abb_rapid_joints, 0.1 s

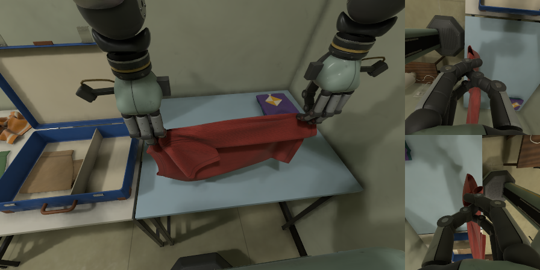R joints 164 44 -144 120 -76 45 -34, 413 -309 1125, -3 0 -100, -100 0 3, 0, tips 0 2 140, 23 -6 141, 0 11 148, -23 -3 143. L joints 146 22 -112 118 -66 47 6, 396 69 1125, -2 1 -100, 100 0 -2, 0, tips 0 -4 141, 23 8 141, 0 -12 150, -23 7 142. Torso joints 687. Base. Head -7 49. Camera 132 -11 1411, 65 -8 -75, -12 -99 0
T_ROB_R: MoveAbsJ [164.4,44.3,-143.8,120.0,-76.4,44.7,-33.6], vmax, fine, tool0;
T_ROB_R: g_MoveTo 0.0;
T_ROB_R: Set_thumb [0.0,2.1,140.3];
T_ROB_R: Set_index [23.0,-6.4,141.5];
T_ROB_R: Set_middle [0.0,11.4,148.5];
T_ROB_R: Set_ring [-23.0,-2.8,142.5];
T_ROB_L: MoveAbsJ [146.2,22.1,-111.6,118.3,-65.7,47.0,5.9], vmax, fine, tool0;
T_ROB_L: g_MoveTo 0.0;
T_ROB_L: Set_thumb [0.0,-4.2,140.6];
T_ROB_L: Set_index [23.0,7.9,141.3];
T_ROB_L: Set_middle [0.0,-12.5,149.5];
T_ROB_L: Set_ring [-23.0,7.0,141.5];
Set_torso [687.3];
Set_base [0.0,0.0,0.0];
Set_head [-6.9,48.7];

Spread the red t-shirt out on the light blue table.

T_ROB_R: MoveAbsJ [163.4,45.1,-144.1,121.3,-75.3,43.0,-32.3], vmax, fine, tool0;
T_ROB_R: Set_thumb [0.0,14.2,132.5];
T_ROB_R: Set_index [23.0,-5.7,141.5];
T_ROB_R: Set_middle [0.0,-7.2,140.3];
T_ROB_R: Set_ring [-23.0,-6.4,140.6];
T_ROB_L: MoveAbsJ [144.9,22.1,-112.0,119.5,-64.7,45.1,7.1], vmax, fine, tool0;
T_ROB_L: Set_thumb [0.0,-17.2,131.5];
T_ROB_L: Set_index [23.0,7.5,141.2];
T_ROB_L: Set_middle [0.0,9.6,140.3];
T_ROB_L: Set_ring [-23.0,8.3,140.9];
Set_torso [700.6];
Set_base [-0.1,0.1,0.0];
Set_head [-6.8,48.7];
